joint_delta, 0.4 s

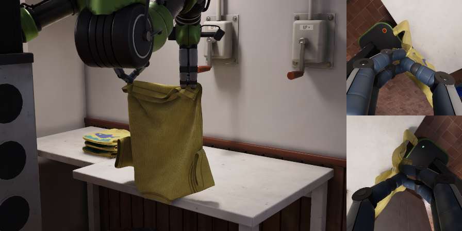R joints -17 -17 130 15 -76 159, 381 -101 287, 0 0 -100, -77 -64 0, 0, tips 0 -4 140, 12 5 144, -12 3 143. L joints -20 -16 130 13 -76 161, 381 89 287, 0 0 -100, 77 -63 0, 0, tips 0 2 140, 12 -6 144, -12 -1 142. Torso joints 816. Base. Camera -561 -830 431, 76 62 -18, 63 -77 -1

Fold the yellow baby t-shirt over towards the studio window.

R520554434503511494501t500523485i500480489m500482490 L525551435509515490500t500479485i500522489m500515490 B500500500
